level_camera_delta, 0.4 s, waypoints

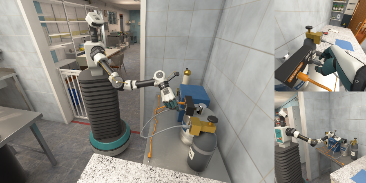R 237 447 591, 51 84 -21, -17 -14 -97, 15, tips 16 26 125, 15 68 126, 6 44 75, -10 40 66, -22 39 60. Base. Camera 711, 0 49 87, 100 1 0

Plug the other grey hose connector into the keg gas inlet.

R504500500500500499497t500504500i500497500m500500500r500500499l500500500 B500500500
